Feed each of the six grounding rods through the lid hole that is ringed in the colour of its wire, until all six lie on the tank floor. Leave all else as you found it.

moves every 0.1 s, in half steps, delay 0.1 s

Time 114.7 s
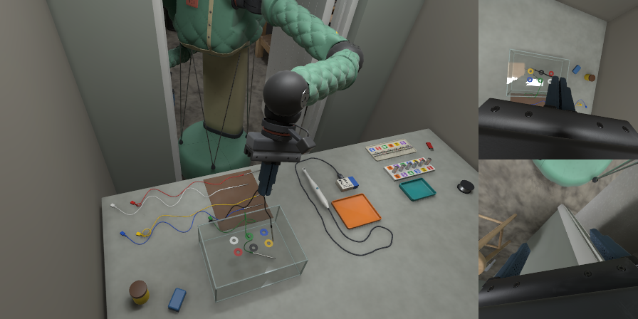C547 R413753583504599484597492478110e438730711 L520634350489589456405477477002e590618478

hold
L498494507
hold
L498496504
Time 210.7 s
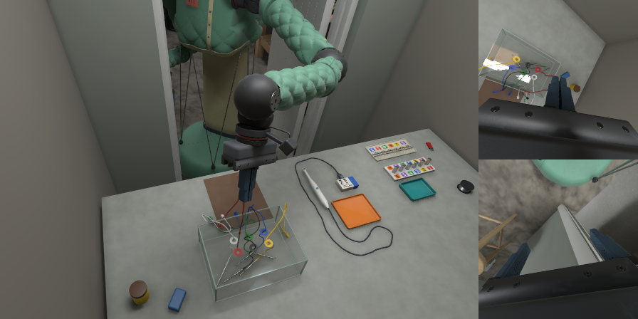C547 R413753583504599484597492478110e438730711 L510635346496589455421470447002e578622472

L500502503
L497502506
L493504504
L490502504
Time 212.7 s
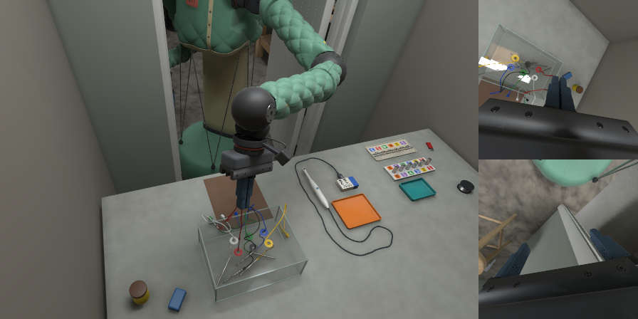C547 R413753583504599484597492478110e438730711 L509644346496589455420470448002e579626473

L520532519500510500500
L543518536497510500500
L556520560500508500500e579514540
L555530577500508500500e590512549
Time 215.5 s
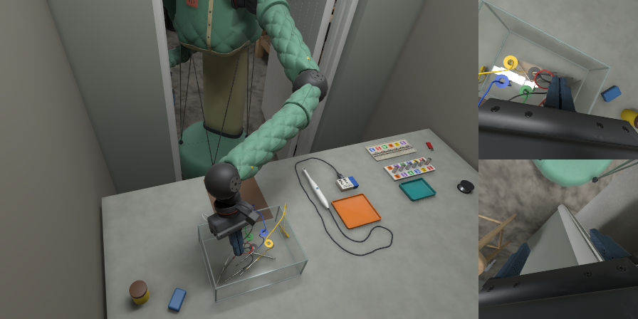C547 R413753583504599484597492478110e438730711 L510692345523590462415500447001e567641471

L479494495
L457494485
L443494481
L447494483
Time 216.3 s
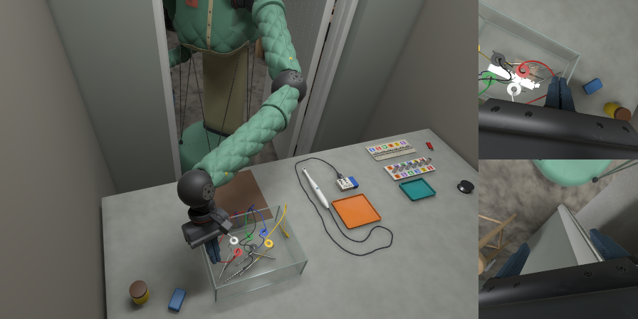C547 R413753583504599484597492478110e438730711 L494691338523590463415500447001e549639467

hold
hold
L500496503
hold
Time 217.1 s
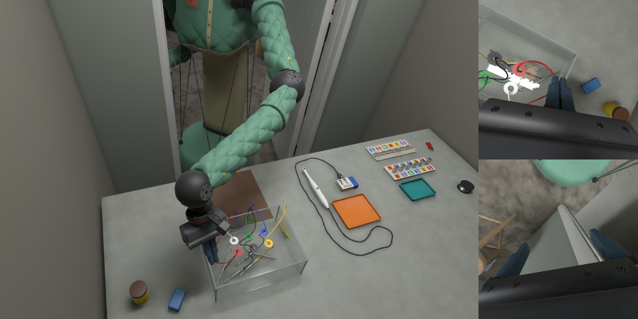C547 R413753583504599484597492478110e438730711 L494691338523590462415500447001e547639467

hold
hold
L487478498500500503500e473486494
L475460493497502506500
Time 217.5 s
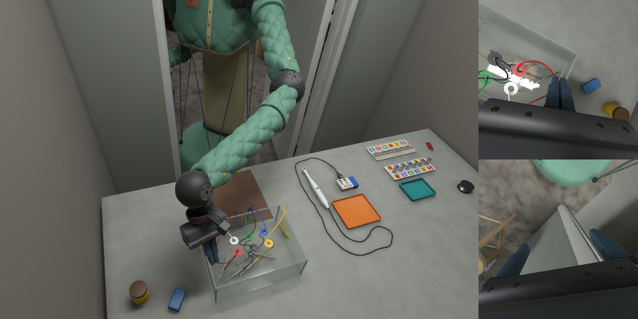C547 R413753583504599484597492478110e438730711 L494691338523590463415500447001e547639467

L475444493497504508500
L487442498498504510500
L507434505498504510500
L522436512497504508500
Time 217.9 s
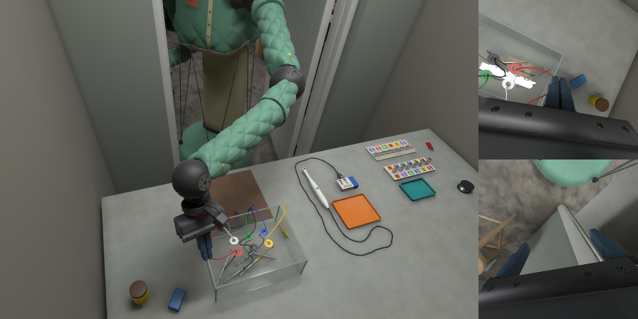C547 R413753583504599484597492478110e438730711 L490680336516590460414493449001e546635466

L533438516497504508500
L536440519498504510500
L539444522498504510500
L541448525497504511500
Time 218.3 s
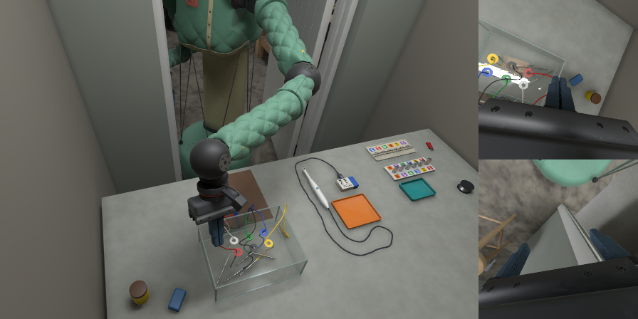C547 R413753583504599484597492478110e438729712 L497668339509590458413486452001e558632468

L543452526498506510500
L543452526498506510500e553492514
L534454520498504510500e542486511
L526458514498502507500
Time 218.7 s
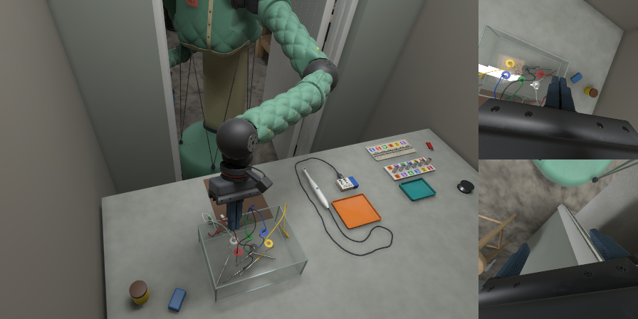C547 R413753583504599484597492478110e438729711 L506658344501590456413479455001e573631471

L517462509500502506500
L511464506500502506500
L507476505
hold
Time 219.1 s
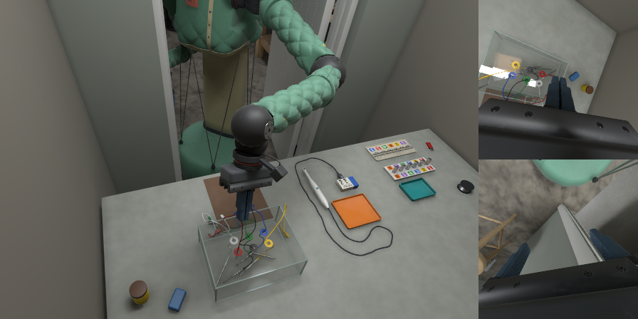C547 R413753583504599484597492478110e438730711 L510651345496589455413475457001e579628473

hold
hold
L498494504
hold
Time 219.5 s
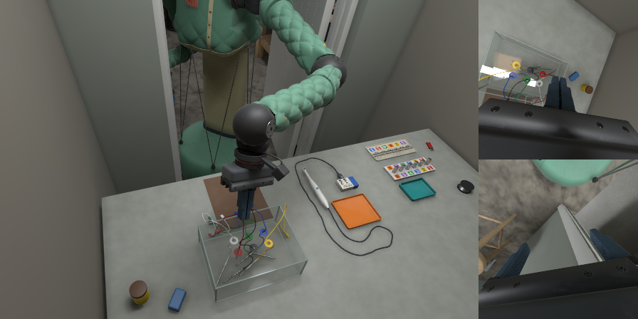C547 R413753583504599484597492478110e438730711 L510651345496589455413475457001e579628473

L498492504
hold
hold
L498496504
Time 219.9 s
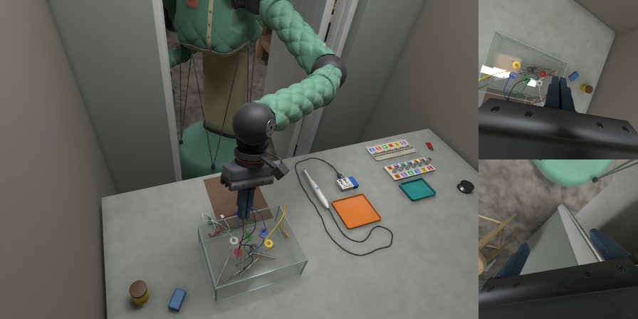C547 R413753583504599484597492478110e438730711 L510650346496589455413475457001e579628473

hold
L503494503499504499500
L524490503499520499500
L548490503500536500500
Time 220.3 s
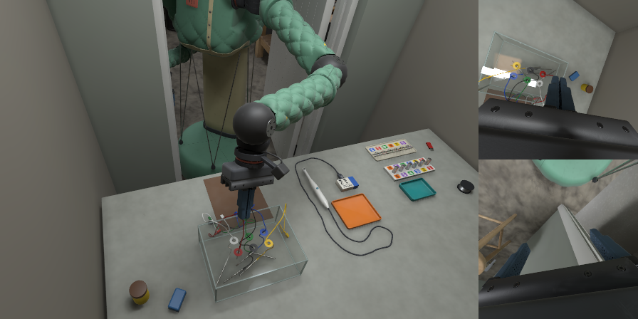C547 R413753583504599484597492478110e438730711 L512650346494589455411475462001e581628474

L573502504500536503500
L582520504499528501500
L575536505500524500500
L548558505500522500500
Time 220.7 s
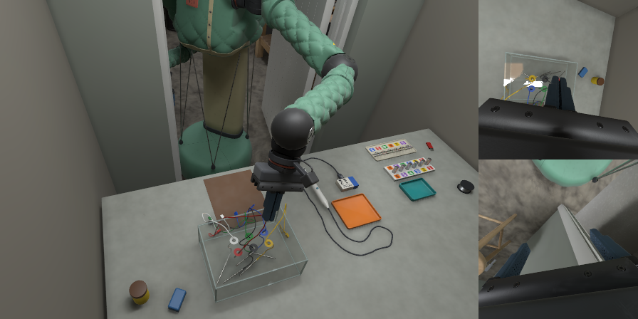C547 R414753583504599484597492478110e438730711 L526653346484589457405475482001e590629479

L490618501
L438668500500504500500e462568494
L432626499500500494500e454546488
L463554504499496490500
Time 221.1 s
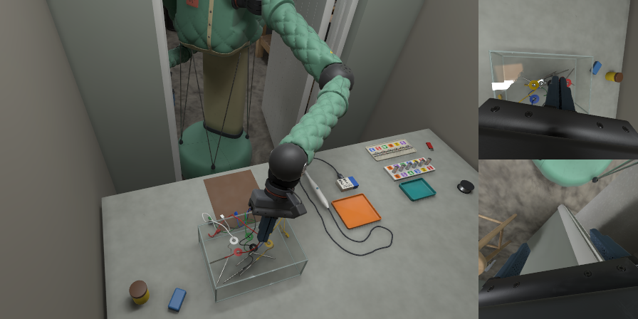C547 R413753583504599484597492478110e438730711 L521682345482590459404476489001e588640480

L481508506498494489500
L480508507498494489500
L477512502498494489500
L479514500499494487500
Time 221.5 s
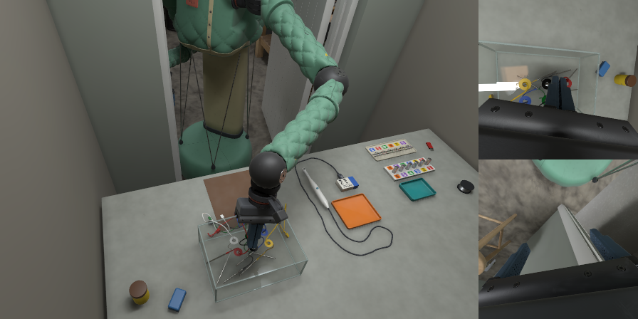C547 R413753583504599484597492478110e438730711 L517685346492590458402484485001e585641478

L479518500499496487500
L482516500498496489500
L484512503498494489500
L483510505499494487500
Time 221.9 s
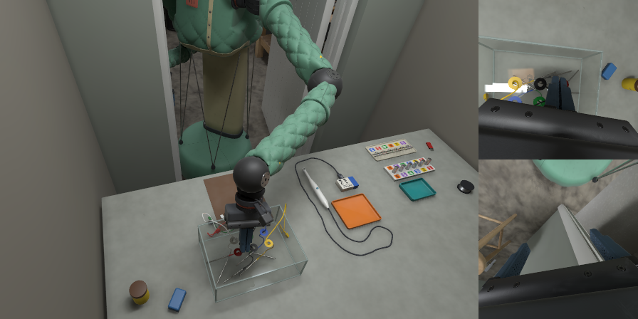C547 R413753583504599484597492478110e438730711 L513690345501590457402493482001e580642476

L481506503499496487500
L483502502499496490500
L489498502499496493500
L497496503
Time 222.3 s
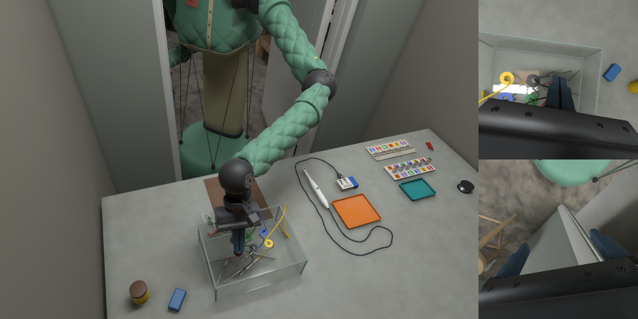C547 R413753583504599484597492478110e438730711 L509691345509590457402499479001e576642474

hold
hold
hold
hold
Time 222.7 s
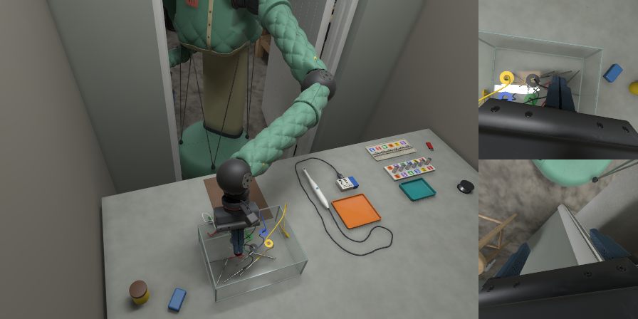C547 R413753583504599484597492478110e438730711 L510691345510590457402500478001e575642474

hold
L501496501
L501496501
hold
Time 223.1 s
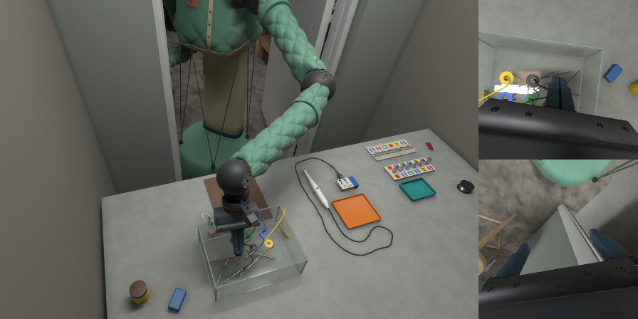C547 R413753583504599484597492478110e438730711 L510691345510590457402500478001e575642474

hold
L497496503500500500507
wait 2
L500494503
L500484508500500500504
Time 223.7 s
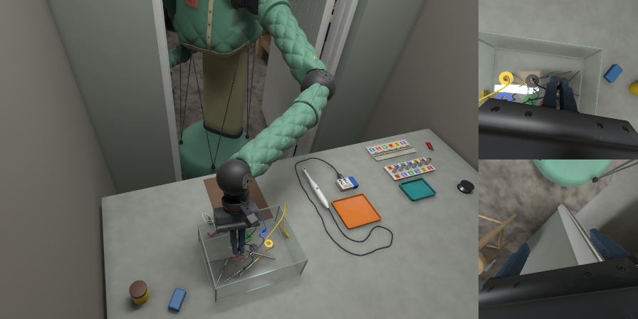C547 R413753583504599484597492478110e438730711 L510692345510590457402500478007e575642474

L496466517
L498444531500500500540
L500426548500500500540
L512420564500500500540
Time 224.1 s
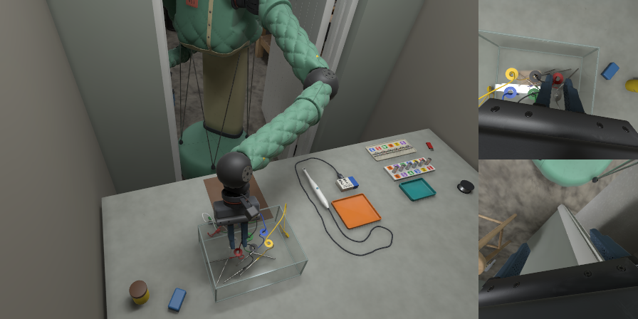C547 R413753583504599484597492478110e438730711 L509686348510590457402500478032e578640475

L527430575500500500540e565476525
L537438580500500500540e575474532
L540440583501500501540
L532450571503500500523
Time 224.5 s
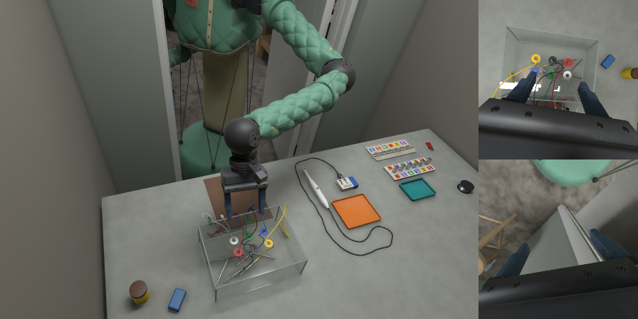C547 R413753583504599484597492478110e438730711 L514671363510589456402500478087e593634481

L524462554
L512478532
L506488516
hold
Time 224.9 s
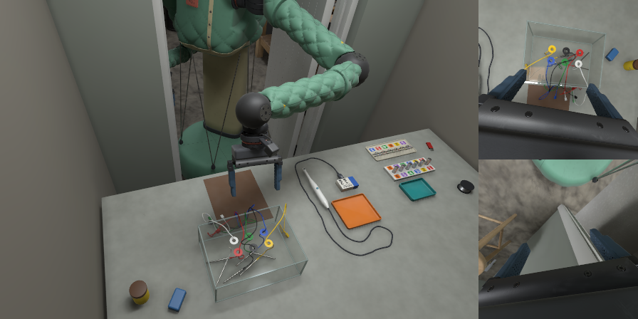C547 R413753583504599484597492478110e438730711 L520663374510590457402500478110e603631486

hold
hold
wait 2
L499496501
hold
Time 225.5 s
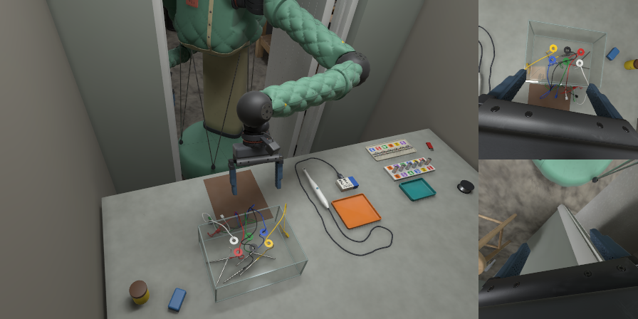C547 R414753583504599484597492478110e438730711 L520663375510590457402500478110e603631486

hold
hold
hold
hold
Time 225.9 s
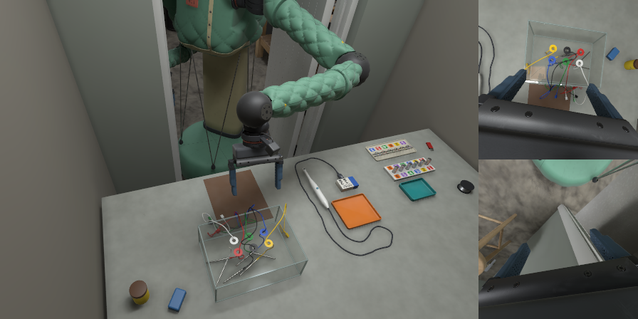C547 R413753583504599484597492478110e438730711 L520663375510590457402500478110e603631486

hold
hold
hold
hold
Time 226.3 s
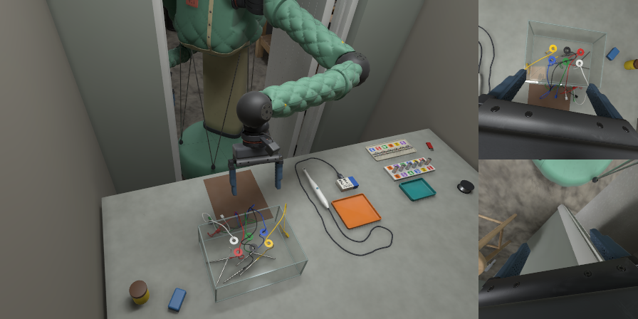C547 R413753583504599484597492478110e438730711 L520663375510590457402500478110e603631486

done
